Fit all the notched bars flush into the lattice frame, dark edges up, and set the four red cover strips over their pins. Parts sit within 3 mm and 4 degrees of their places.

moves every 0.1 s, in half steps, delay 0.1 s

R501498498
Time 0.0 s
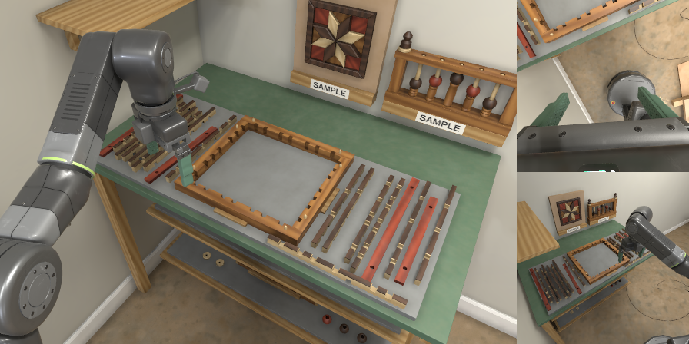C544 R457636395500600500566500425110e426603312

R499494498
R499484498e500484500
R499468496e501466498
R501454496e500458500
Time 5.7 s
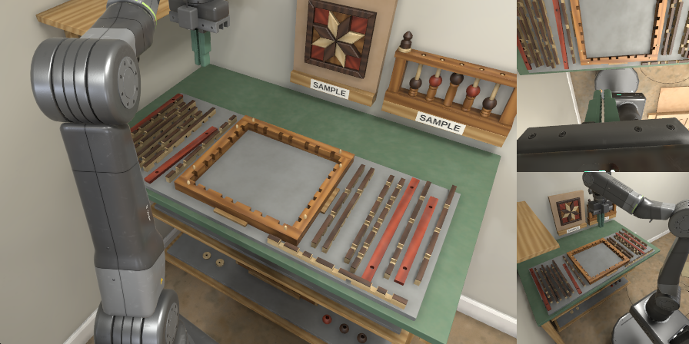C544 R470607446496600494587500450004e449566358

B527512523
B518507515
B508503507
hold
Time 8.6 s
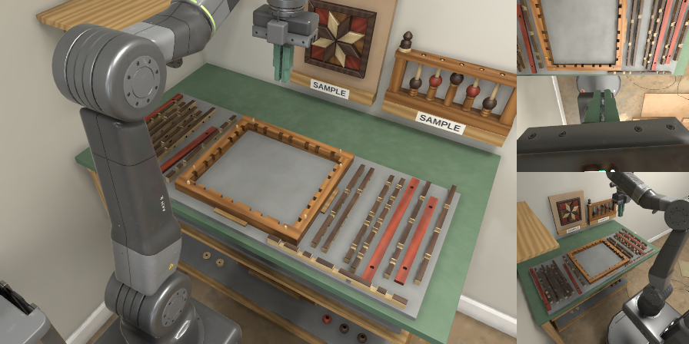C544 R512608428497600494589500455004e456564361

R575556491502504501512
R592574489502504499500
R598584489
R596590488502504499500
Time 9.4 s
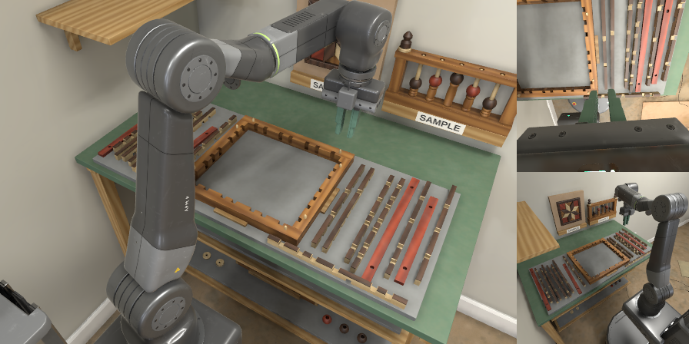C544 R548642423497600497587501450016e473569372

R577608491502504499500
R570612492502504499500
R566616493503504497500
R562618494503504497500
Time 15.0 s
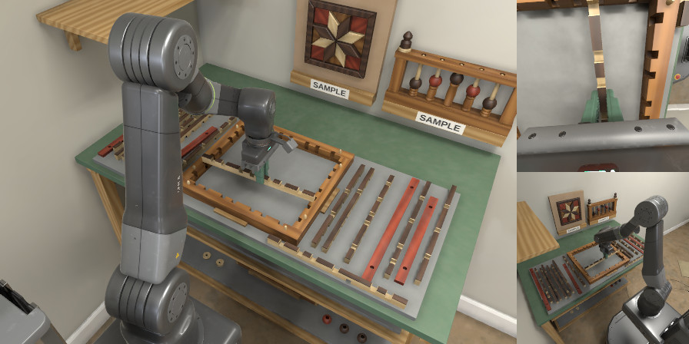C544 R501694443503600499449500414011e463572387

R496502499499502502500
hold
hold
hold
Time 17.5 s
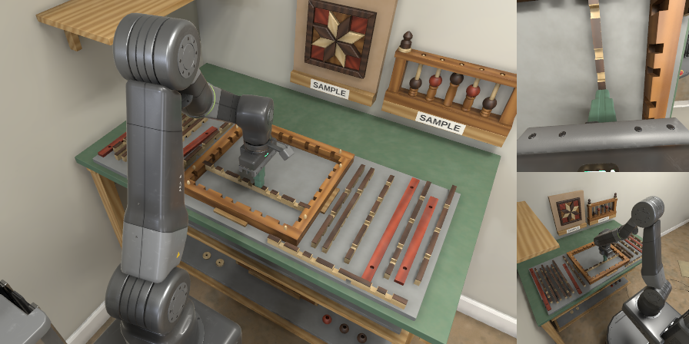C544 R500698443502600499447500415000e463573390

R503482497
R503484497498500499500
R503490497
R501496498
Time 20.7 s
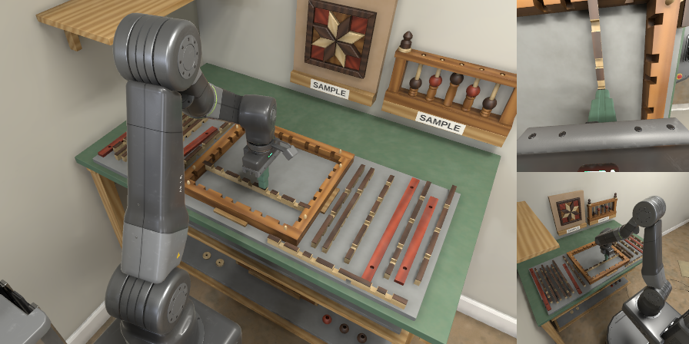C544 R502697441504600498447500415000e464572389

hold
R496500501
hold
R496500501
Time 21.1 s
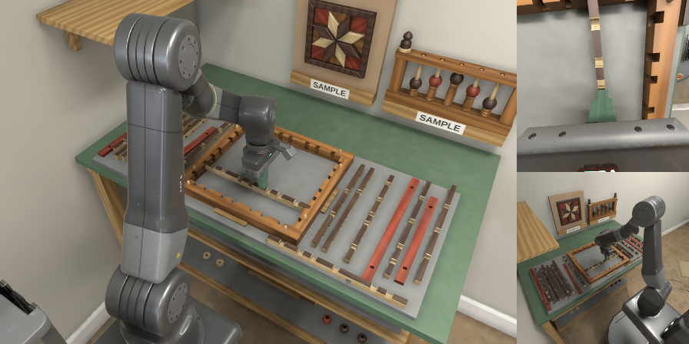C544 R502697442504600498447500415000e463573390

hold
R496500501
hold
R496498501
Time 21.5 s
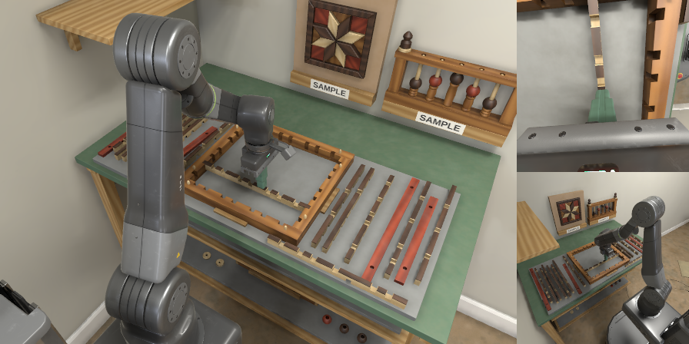C544 R501698442504600498447500415000e463573390

hold
R496498501
hold
R498500499
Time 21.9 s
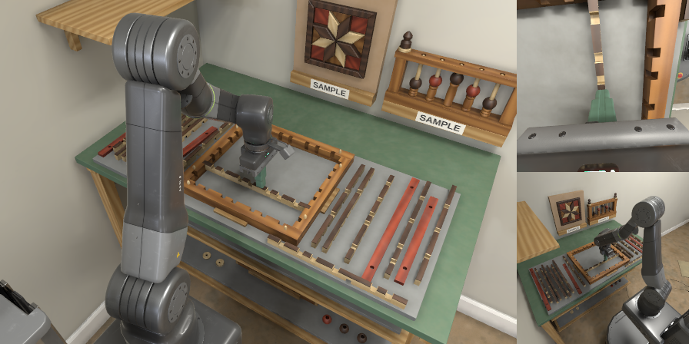C544 R501698443504600498447500415000e463573390

R498500499
R496500501
hold
hold
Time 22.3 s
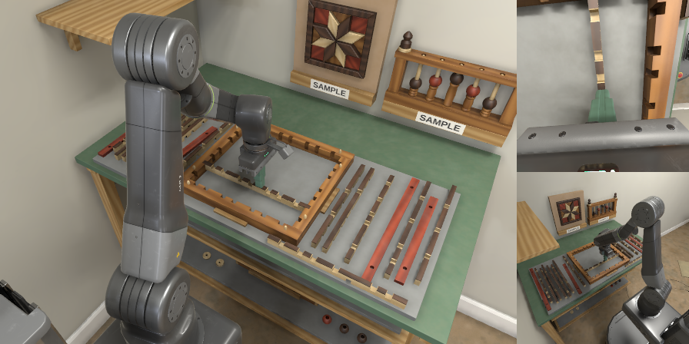C544 R500698443504600498447500415000e463573390

hold
R501492498
R499486498502500501500
R501482498
R501482496
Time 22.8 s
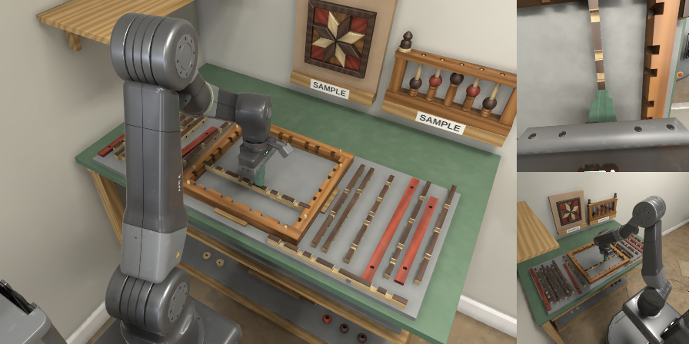C544 R500696443504600498447501415000e462572389

R503482497499500502500
R503484495
R508484494
R508484494
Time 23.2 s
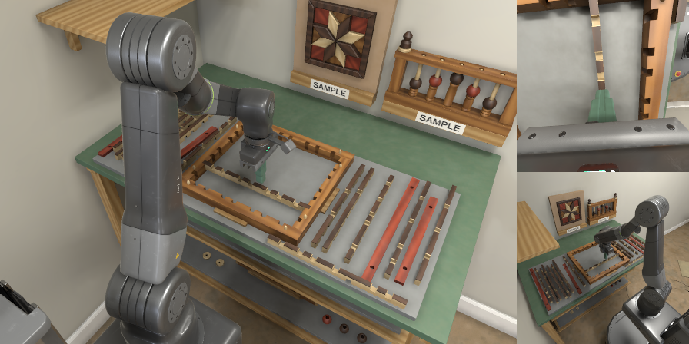C544 R501693442503600498447500415000e462571387

R505490495
hold
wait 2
R501498498
R505496495
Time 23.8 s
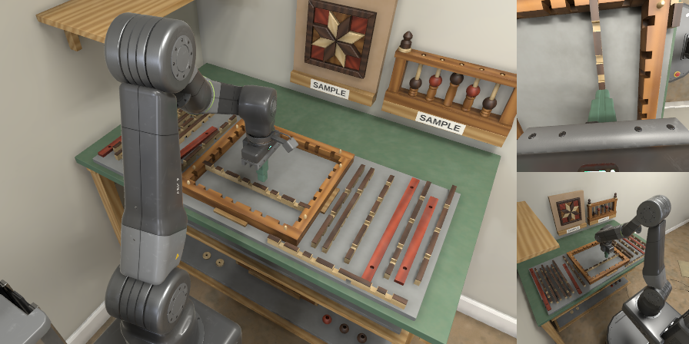C544 R502691442503600498447500415000e462571385

R508496492
R510496492
R510498492
R506500493501502498500
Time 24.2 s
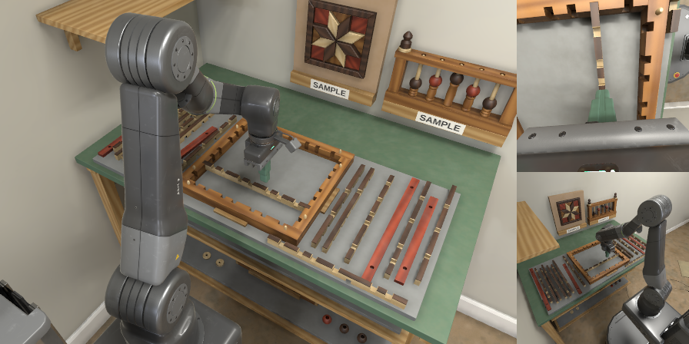C544 R504690441503600498447500415000e463570385

R501506496
R501508498
R500510500
R500510500
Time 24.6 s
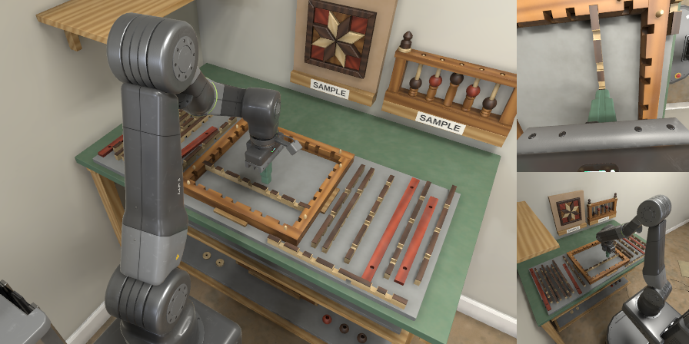C544 R504692440504600498447501415000e463571385

R499512498
R499510498
R501510498
R500510500
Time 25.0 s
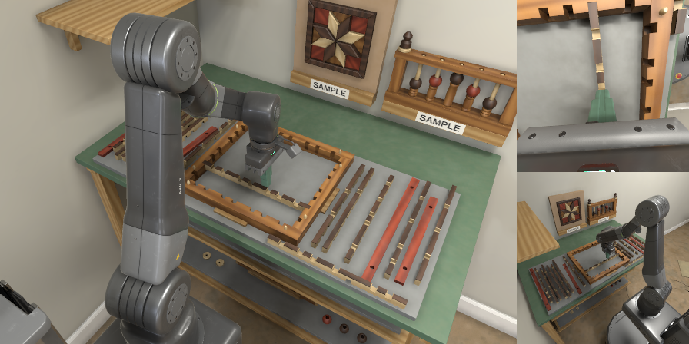C544 R504694440504600498447500415000e464571387

R501510498
R499508498
R499508498
hold
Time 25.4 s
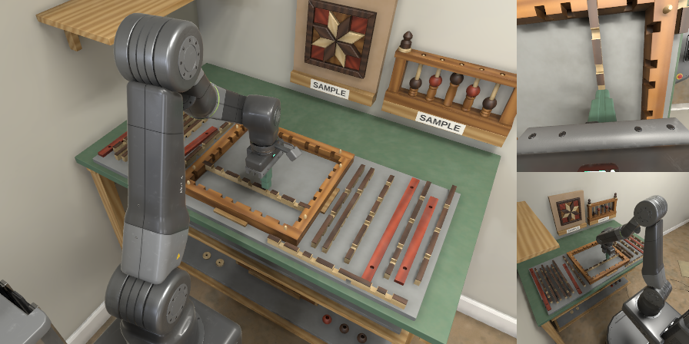C544 R504697440504600498447500415000e464572388

hold
hold
R500500500
R498502499
R498502501
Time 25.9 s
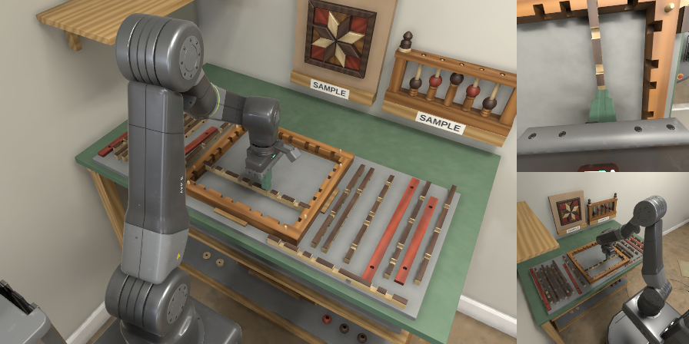C544 R504697440504600498447501415000e464572389

R496500501
hold
R496500499
R496500499
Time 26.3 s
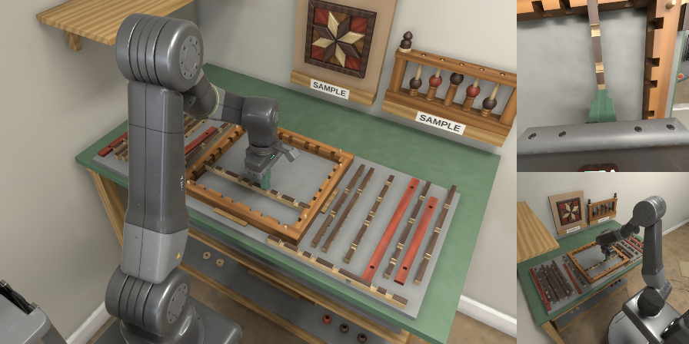C544 R504698441504600498447501415000e464572389

R496500501
hold
R498498501
R496498499
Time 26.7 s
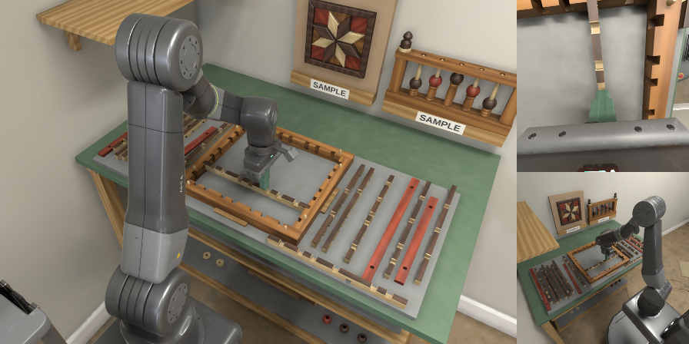C544 R503698441504600498447501415000e464573389

R496500499
R496500501
hold
R498498501
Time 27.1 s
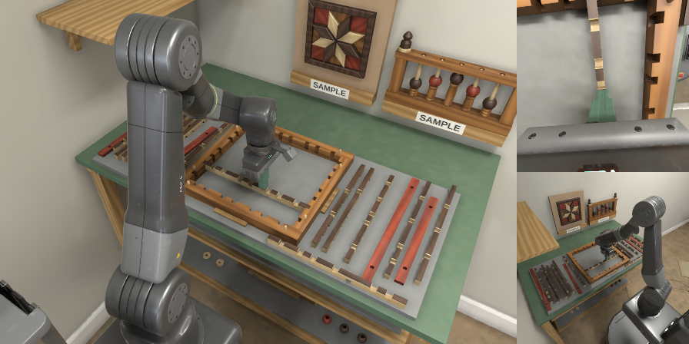C544 R502698442504600498447501415000e464573389

R496498499
R496500499
R498500499
hold
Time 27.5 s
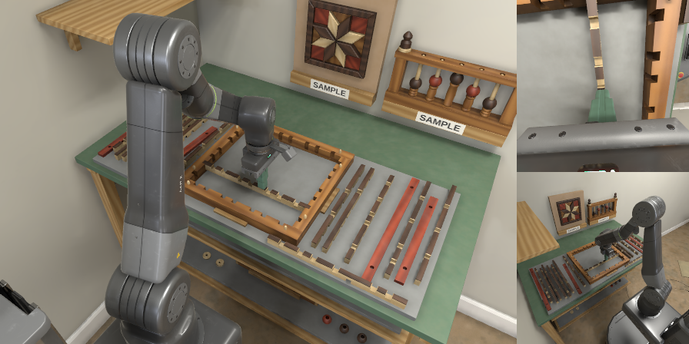C544 R502698442504600498447501415000e463573390

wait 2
R501498496
R506500493498498499500
R509500490
R506500491499500498500
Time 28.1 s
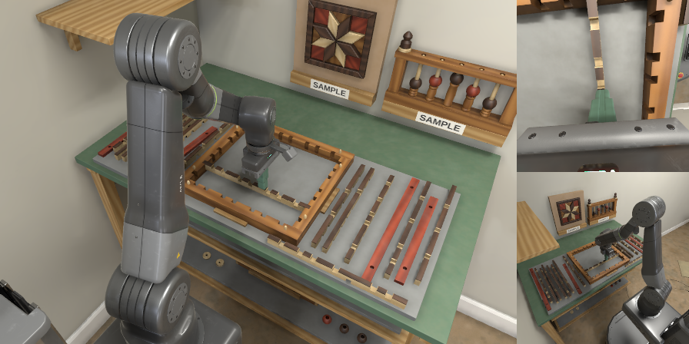C544 R502698441504600498447500415000e464573390

R503500495
hold
R502502501501502498500
R501502502499504498500
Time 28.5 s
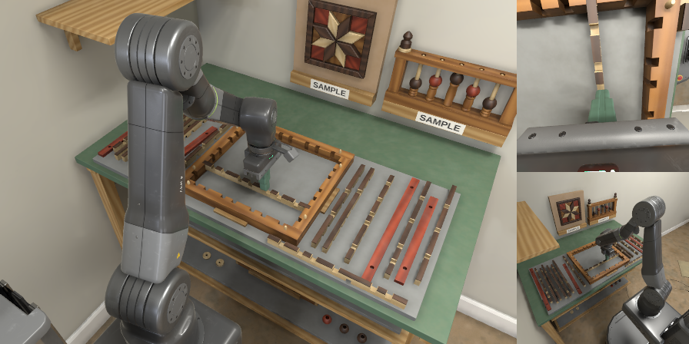C544 R503698440505600497447500415000e464573390

hold
hold
R499500498
R497500497501498498500
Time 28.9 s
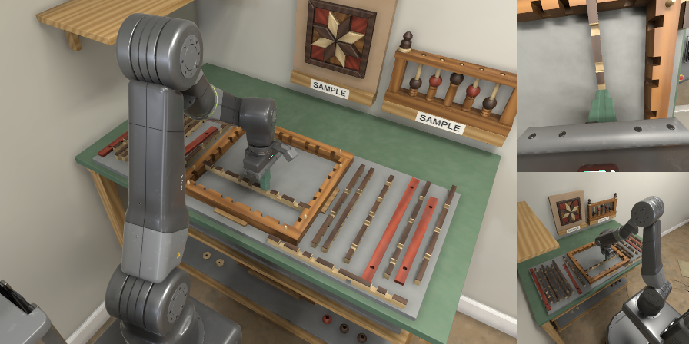C544 R504699441506600496446500416000e464573391

R497502497499498498500
R496504499
R498508499499500498500
R498510499
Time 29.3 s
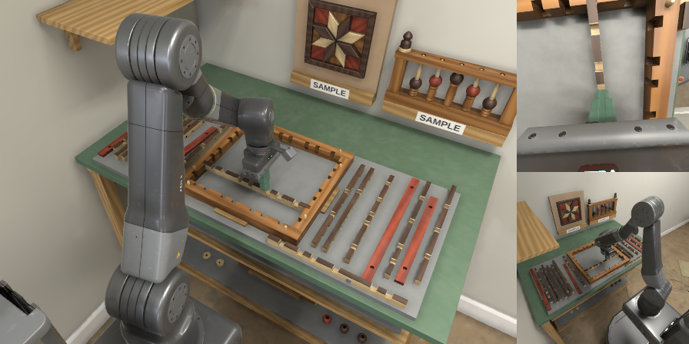C544 R503699441507600496446500416000e464573391

hold
R500500500
hold
hold
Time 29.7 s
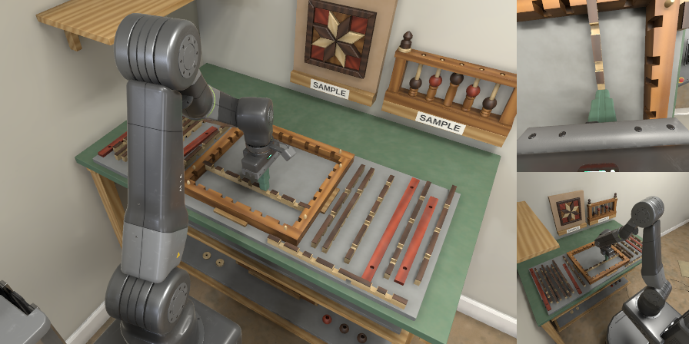C544 R503698441508600495446500416000e463573391

R499500498
hold
hold
R499500498500500500521
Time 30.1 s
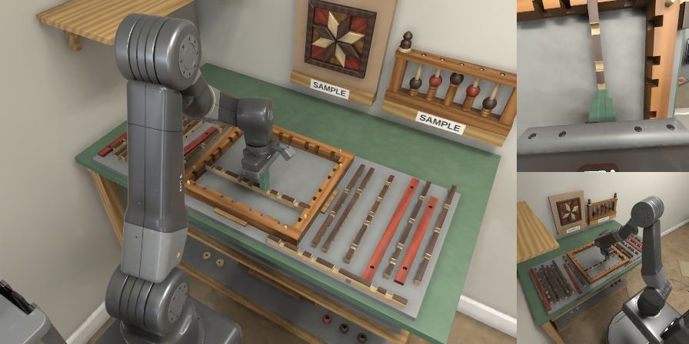C544 R503699441508600495446500416000e463573391

hold
hold
hold
hold
hold
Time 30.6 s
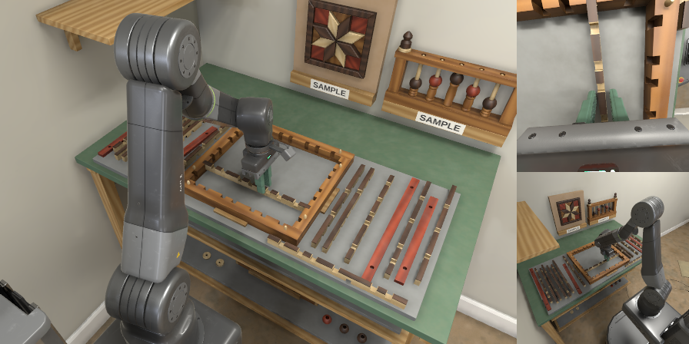C544 R503699441508600495446500416021e463573391

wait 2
R498488499
R495476505499496502500
R478476519501488502500
R459482539502480501500
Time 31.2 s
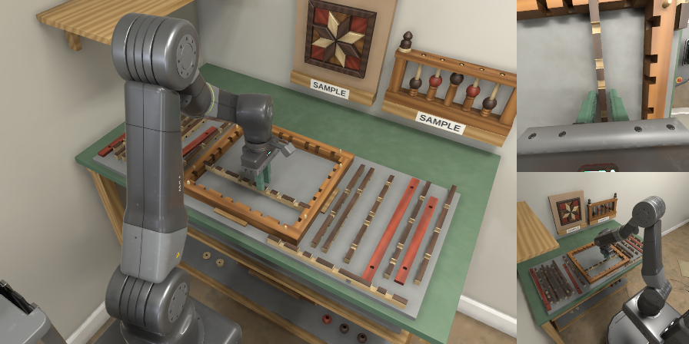C544 R502696442507600495448500414021e463572390

R431490565502466501500
R412496582501456502500
R401498592501452504500
R399498593501450504500
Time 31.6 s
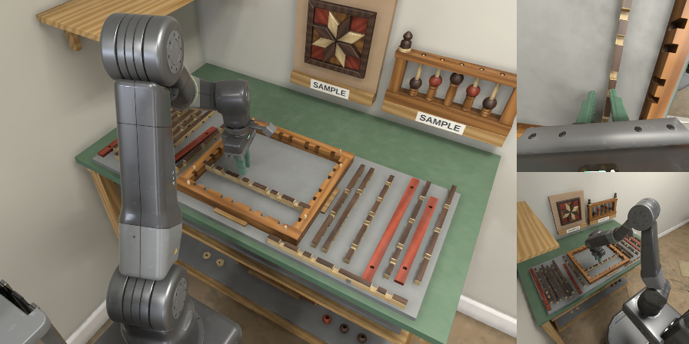C544 R487694457507600498472500404021e457573393

R398498595501448504500
R399498593501448504500
R399500593501448504500
R399500593501450504500
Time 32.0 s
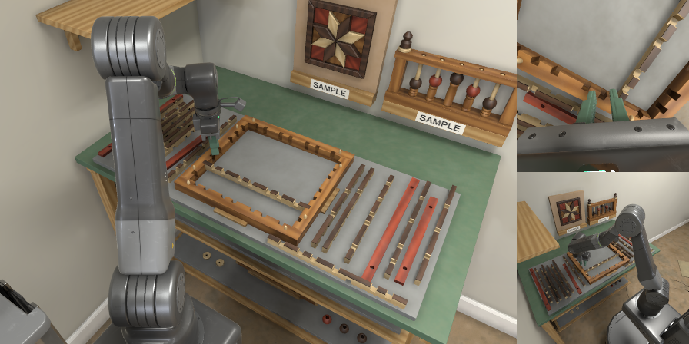C544 R466694477505600500510500400021e449578403

R399498593501450502500
R399498593499450502500
R401498592499448504500
R401498592499448504500
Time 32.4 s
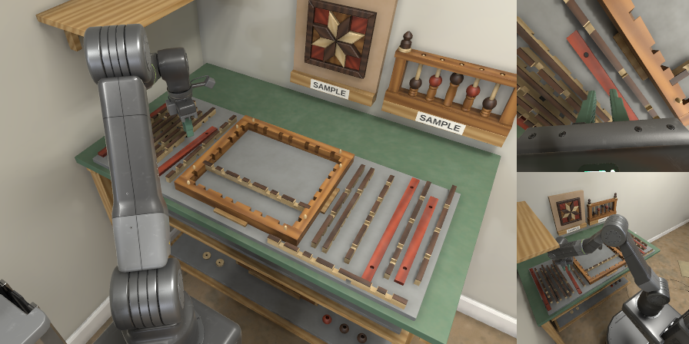C544 R444694498503600501546499411021e439587415

R401498592501450504500
R402500590499452504500
R412506582499456502500
R426512567499462502500
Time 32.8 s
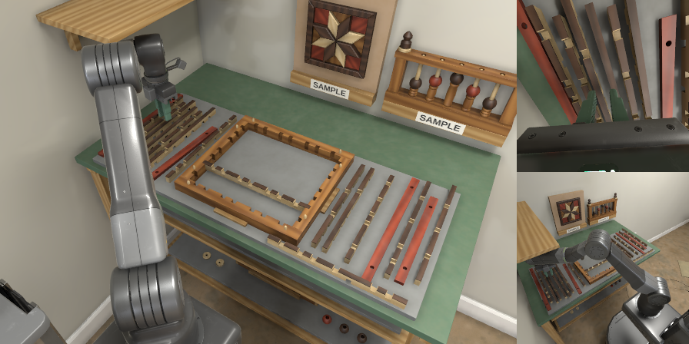C544 R423694518500600500575500434021e429602429

R451512543501474502500
R476510521501486502500
R492504506
hold
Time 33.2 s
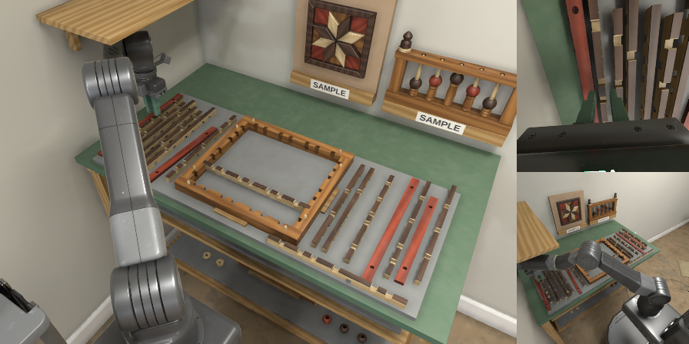C544 R414697526499600500585500447021e423615437

hold
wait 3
R502496499
hold
hold
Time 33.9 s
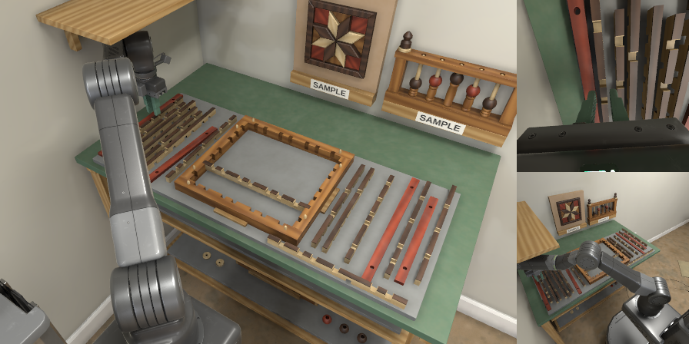C544 R414697527499600500585501447021e423615437

R501498496
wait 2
R499506496501500498500
R498516493
R498522493
R499522496
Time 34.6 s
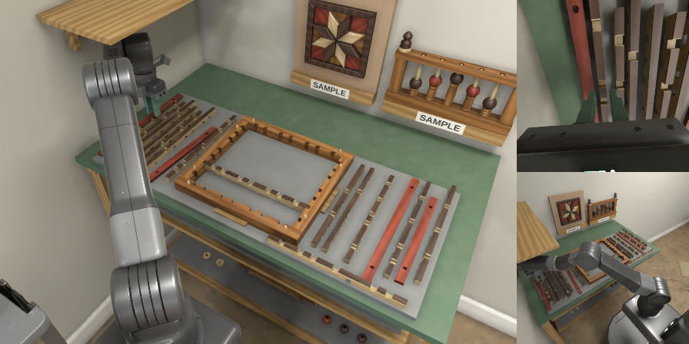C544 R414699526500600500585500447021e423615437

R501518496
R501512496
R501504498
hold
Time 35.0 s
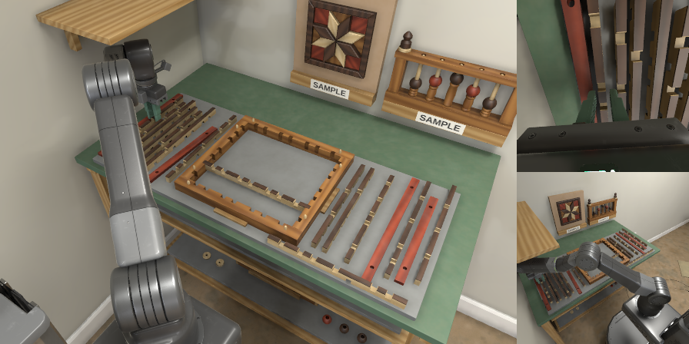C544 R414703526500600500585500447021e422616437

hold
R501496498500500500479
hold
hold
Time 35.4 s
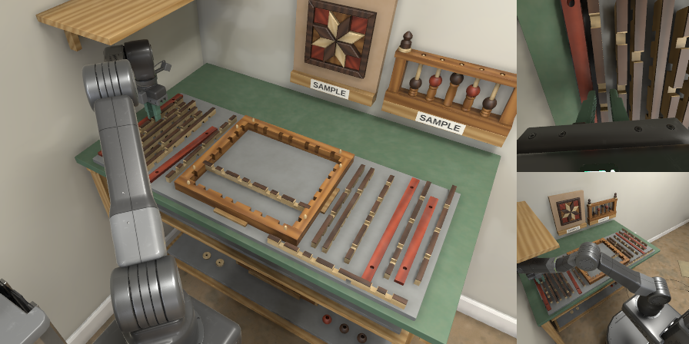C544 R414703526500600500585500447021e422617438

R501498496
hold
hold
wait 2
R501482498
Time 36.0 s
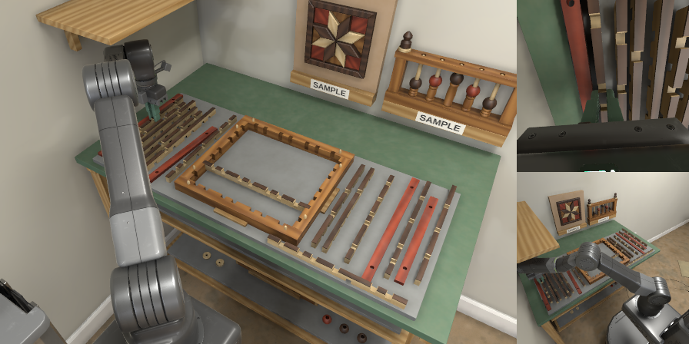C544 R414703526500600500585500447011e422617437

R501466498
R501456496
R503458495500498500500
R514472487500486500500
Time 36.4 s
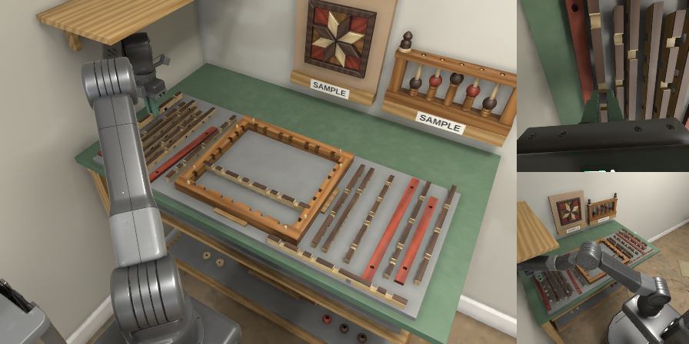C544 R414697526500600500585500447011e423615436

R526488478500470500500
R549498461500448500500
R568496448500428500500
R579496436500414500500
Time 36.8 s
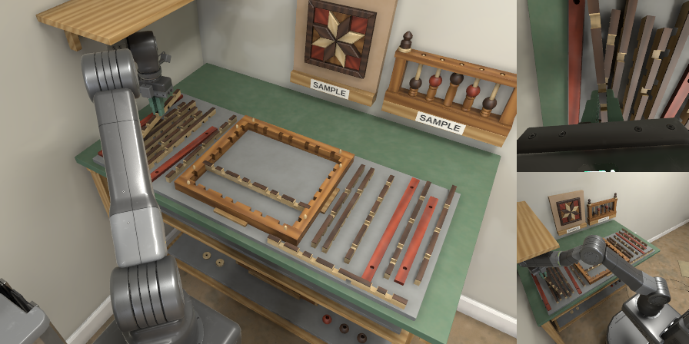C544 R421695520500600500596500474011e426608433

R579496434501408498500
R582492433501408498500
R582484433500408500500
R582476433500406500500
